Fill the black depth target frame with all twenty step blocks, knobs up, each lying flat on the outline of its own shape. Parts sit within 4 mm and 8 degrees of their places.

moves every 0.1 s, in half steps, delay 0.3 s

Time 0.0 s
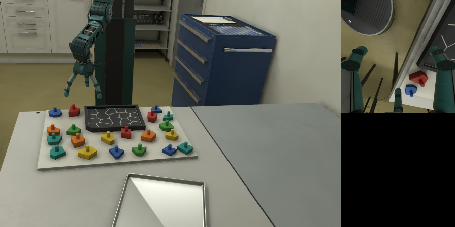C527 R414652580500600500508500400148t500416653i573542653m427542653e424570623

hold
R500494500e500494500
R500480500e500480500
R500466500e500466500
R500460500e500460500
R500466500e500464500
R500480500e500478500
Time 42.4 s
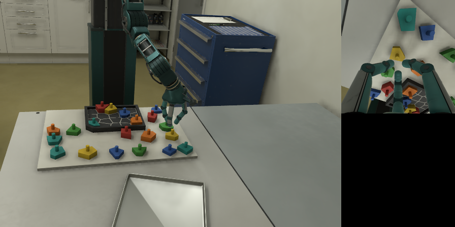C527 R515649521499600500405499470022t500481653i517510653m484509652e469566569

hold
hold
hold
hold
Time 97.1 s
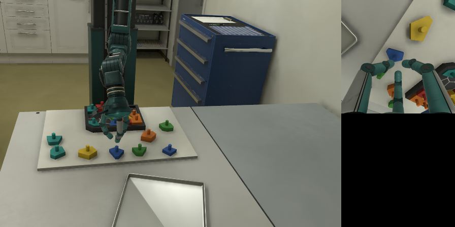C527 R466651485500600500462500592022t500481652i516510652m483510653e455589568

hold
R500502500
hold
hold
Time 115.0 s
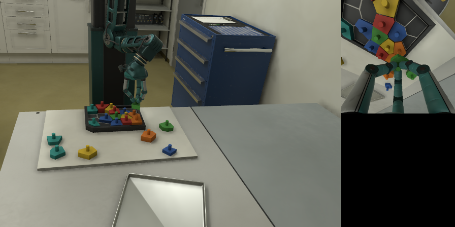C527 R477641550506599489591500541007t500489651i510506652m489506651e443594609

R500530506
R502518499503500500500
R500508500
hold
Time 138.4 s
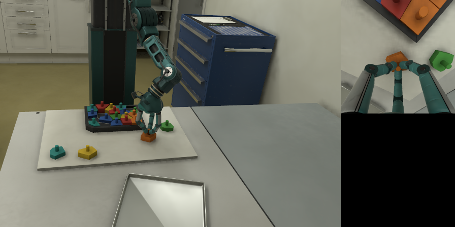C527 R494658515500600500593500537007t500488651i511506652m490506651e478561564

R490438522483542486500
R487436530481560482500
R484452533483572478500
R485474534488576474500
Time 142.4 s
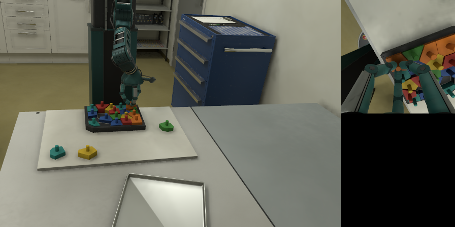C527 R470655568501600498443499418008t500488651i511506652m490506652e451571615

Rt500498500
hold
R500492500501500502500t500499500i501501500m498501500
R502484499504502502500t500498500i502501500m498501500
R510472494504506502500t500497500i503501500m497502500
R521462484501514502500
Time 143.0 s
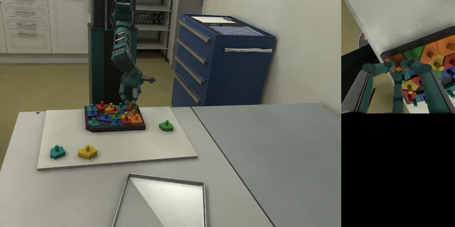C527 R470655568501600498443499418015t500484652i514508652m487508652e451571615

R543470467500532500500
R567486452500548500500
R583496440500560500500
R595500433499568498500
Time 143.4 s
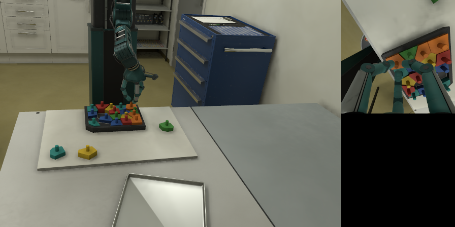C527 R473649566500600500436499423021t500482652i516509652m484509652e450571615

R600500429500572497500t500499501
R600500429500572497500
R586502438499564498500
R572506448497554497500
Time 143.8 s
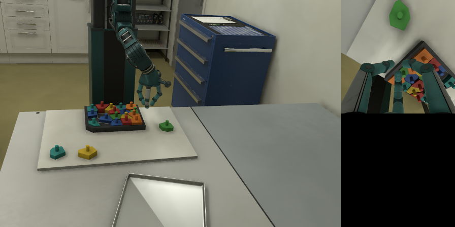C527 R492648553499600500408499461021t500481652i517510652m484509652e451572605

R549514465497536497500
R525522480499518498500
R509522492499508498500
R502516499
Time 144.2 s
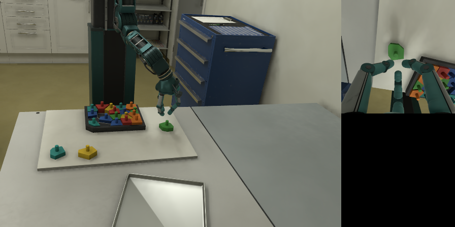C527 R510649540500600501400500504022t500480653i517510652m484509652e456572594

R499508498
hold
hold
R500508500
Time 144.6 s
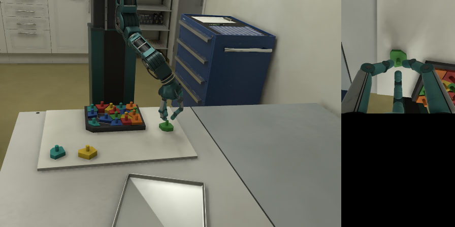C527 R512653539500600501400500509022t500480653i517510652m484509652e459572591

R500518500
R500520500
R500520500t500503500i498499500m501499501
R500516500t500506500i496498500m503498501
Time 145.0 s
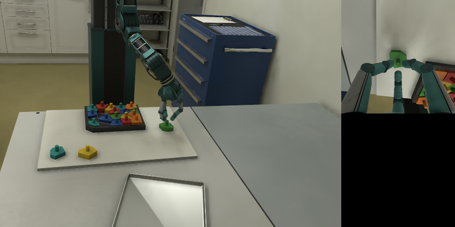C527 R512654538500600500400500509022t500480653i517510652m484509652e459572590

R500510500m504498500
R500504500t500506500i496498500m505497500
Ri496498500m505497500
Rt500504498i496498498m505497498
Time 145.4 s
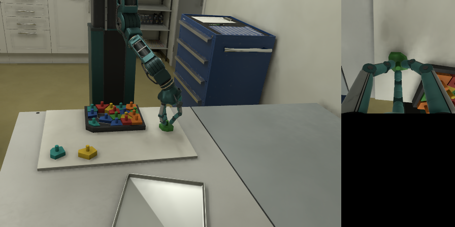C527 R512658538500600500400500509017t500484653i514508652m485509653e460571589

Rt500508495i490494494m510494493
Rt500511493i486492491m514492490
R500498500t500511494m514492491
R500492500t500509495i489493493m512493493
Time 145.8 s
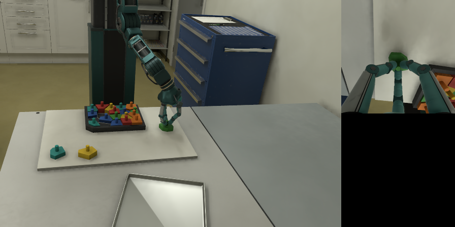C527 R512659538500600500400500509010t500487653i512507652m488507653e460571588

R496480501497496500500
R489460502496486498500
R477440504497474497500t500509496m511493493
R461432507493454495500t500509495m512493492
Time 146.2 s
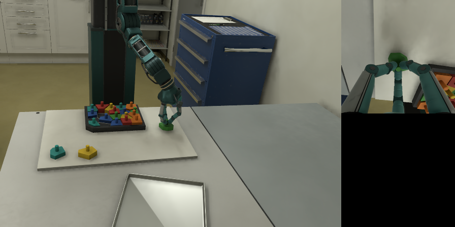C527 R512657538500600500400500509008t500488652i511506651m489506652e460571589

R447438509489438496500t500511494i487492491m514492491
R437456510485428498500t500513493i485491490m516491490
R433476511483422499500i484491490m517490489
R434492513479420503500
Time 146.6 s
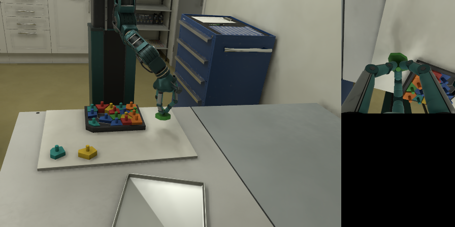C527 R505645540504600495402503482008t500488652i511506651m489506651e456572595

R434498513474422504500
R433502511474422510500
R433502511472422517500
R434502513473422521500
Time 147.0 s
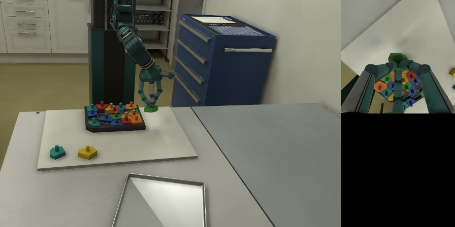C527 R491640542511598483428496431007t500489651i510506651m489506651e453572600

R433502511476424527500
R433502511482424534500
R431500510486424539500
R431500510492424539500
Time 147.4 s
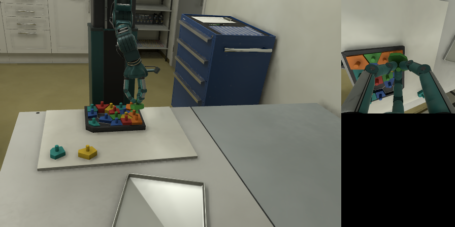C527 R476640544513594470479473406007t500489651i510506651m489506651e451572608

R431502510496424541500
R433502508503424540500
R433500508512424538500
R436500506520426533500
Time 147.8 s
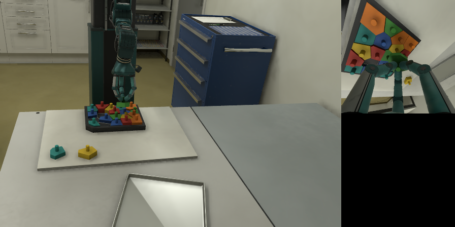C527 R461640546507594467540467414007t500489651i510506651m489506651e450571613

R443504505528432523500
R454512503532448512500
R467524499532464504500
R483534499524478500500
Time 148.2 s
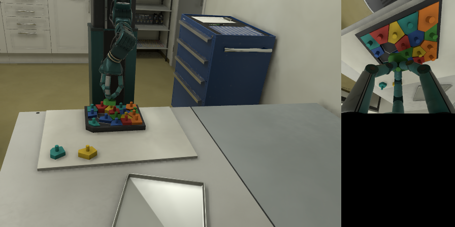C527 R447640548499598479585490449007t500489651i510506651m489506651e450571615

R493536498513490499500
R497528500
R498516501
Rt500511495i487492493m514491492
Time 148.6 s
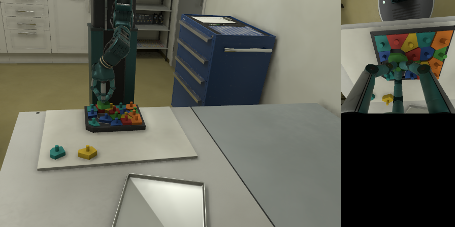C527 R441646549500600499595499470007t500489651i510506651m489506651e452572608

R500500500t500508496i490494494m511493493
Rm511493493
Ri490493494m511492494
Ri490493494
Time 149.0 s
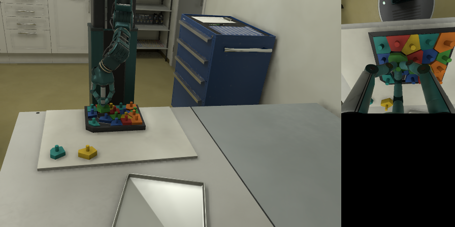C527 R441649549500600500595500470008t500489652i511506651m489506651e453572607

R500504500500508503500i490493494
R500510500501514504500i490493494m511492493
R500512500
R502512499
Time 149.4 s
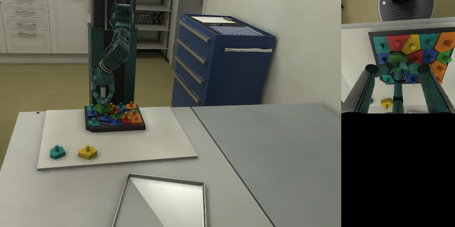C527 R441649549500600500595500469008t500488652i511506651m489506652e453572607

R502512499
R500514500
R500516500
R500514500i490493494m511492493
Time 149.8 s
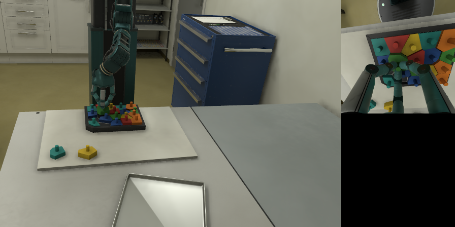C527 R441652549498600500593502464008t500488652i511506651m489506652e453572604

R500514500i490493494m511492493
R500514500t500507497i492495496m508494495
R500510500t500502499i497498499m503498499
R500506500t500499500i501500500m499500500
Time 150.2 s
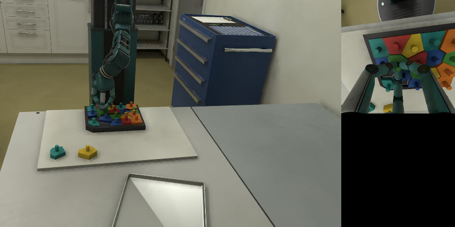C527 R441655549498600500593502464008t500488652i511506651m489506652e453572603

Rt500499500m499501500
Rt500498500i502501500m498501500
Rt500498500i502501500m498501500
Rt500498500
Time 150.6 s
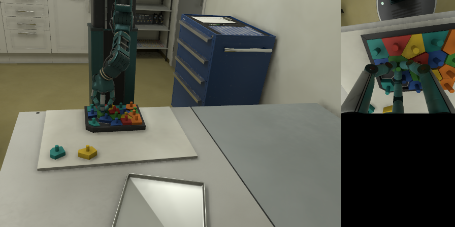C527 R441657549498600500593502464010t500487652i512507652m488507652e453572602

R500498500t500498500
R500492500499500498500t500498500m499501500
R500480500499500496500t500497500i502501500m498501500
R499460490500496497500t500497500i503502500m498501500
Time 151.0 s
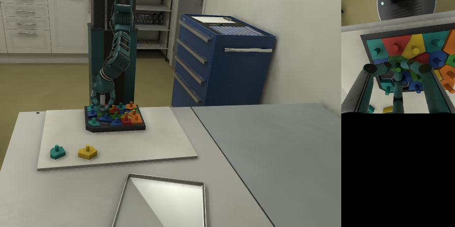C527 R441657549498600500593502464015t500485652i514508652m486508652e453572602

R500442476500488500500m498501500
R500434452500476500500
R501430428500466500500
R501430404500456500500
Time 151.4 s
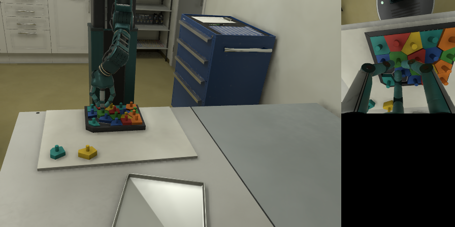C527 R441650547500600500594500467020t500482652i516509652m484509652e453572604

R500436391500448500500
R501456385500446500500
R501476385500446500500
R501490385498446501500
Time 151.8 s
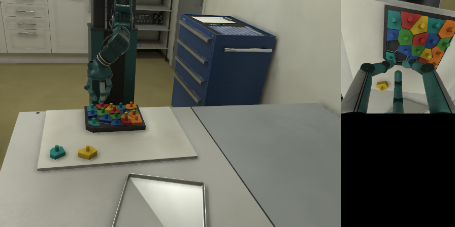C527 R441635530500600500600500495022t500481652i517510652m484509652e453572597

R502496387498446501500
R500500388500446500500
R500500394499448498500
R500500409497456500500
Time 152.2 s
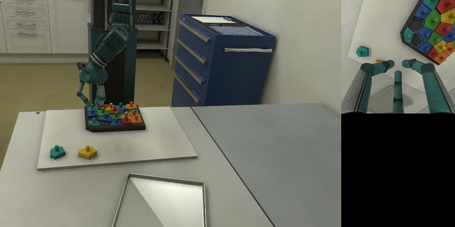C527 R441630504500600500594500535022t500481652i517510652m484509652e454570579

R502500429497466500500
R502500456497480500500
R501500480497490500500
R500502494
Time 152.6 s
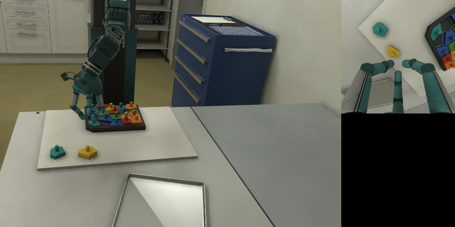C527 R441630483500600501575500566022t500481652i517510652m484509652e454564561

hold
R500500500
hold
hold
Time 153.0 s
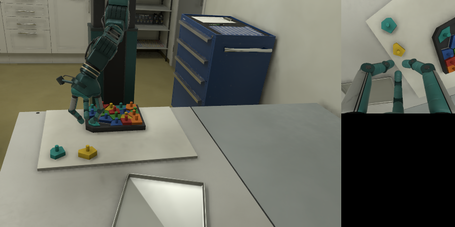C527 R442630478500600500570500571022t500481652i517510652m484509652e454561556

R500510500e500508500
R500524500e500522500
R500538500e500536500
R500548500e499540498
R500550500e500540497
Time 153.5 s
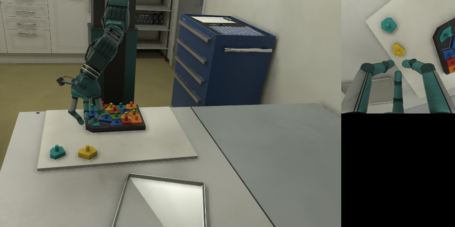C527 R441632478500600499570501571022t500481652i517510652m484509652e454561556

R502542499e499540498
R500538500e500542500
R500538500e500542500
R500542500e500542500
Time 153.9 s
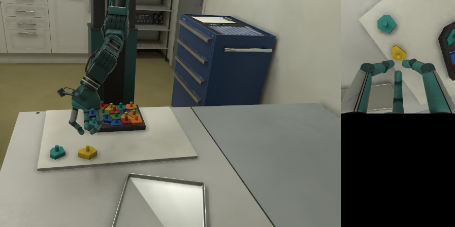C527 R441642478500600500570501571022t500481652i517510652m484509652e454570556

R500536500e498542501
R500520500e500536503
hold
hold
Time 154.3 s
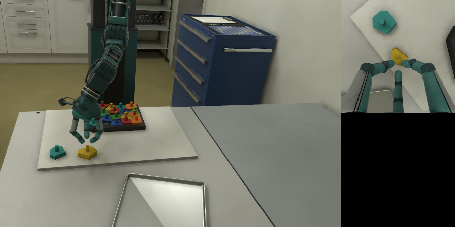C527 R441651478500600499570501571022t500481652i517510652m484509652e454579556

hold
hold
hold
R502510499
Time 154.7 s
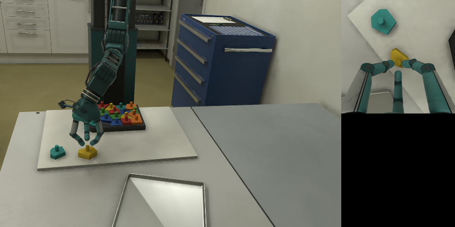C527 R441652478500600499570501571022t500481652i517510652m484509652e453583556

R503520500
R501522502
R500520500t500502500i499499500m502499500
R500516500t500504500i494497500m504498500
R500510500t500504500i497498500
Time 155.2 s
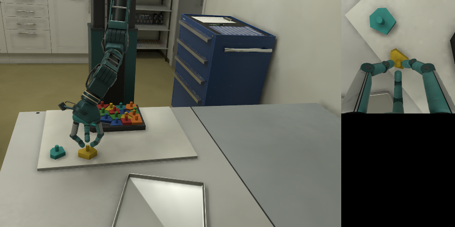C527 R442655478500600500570501571022t500481652i517510652m484509652e454583556

Rt500504500i497498500m504498500
R500502500t500504500i497498500m504498500
Rt500504500
Rt500501500i498499500m501500500
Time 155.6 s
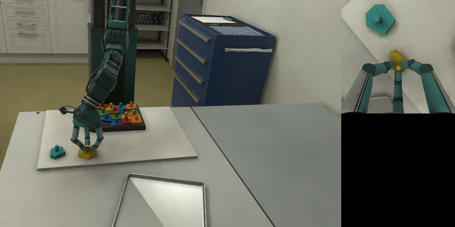C527 R442658478500600499570501571015t500484652i514508652m486508652e454582555

Rt500505497i494496496m507496496
R500500500t500510494i487492491m514492491
R500492503t500514492i482490488m518489488
R501480507502502499500
